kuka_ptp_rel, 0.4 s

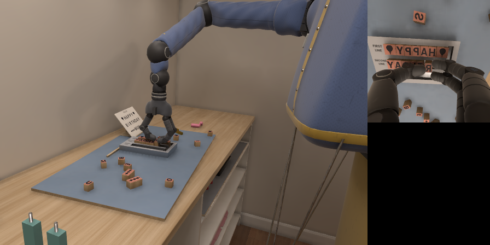R joints 97 38 -119 116 -65 -6 -10, 650 -184 54, 1 1 -100, -100 8 -1, 11, tips 0 -18 159, 15 15 160, -15 15 160. Torso joints 801. Base. Camera 328 868 455, 19 -94 -28, -98 -21 5

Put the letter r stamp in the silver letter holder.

PTP_REL {A1 -0.32, A2 -0.11, A3 -0.05, A4 -0.53, A5 0.19, A6 -0.09, A7 -0.39}
GRIP(0.0)
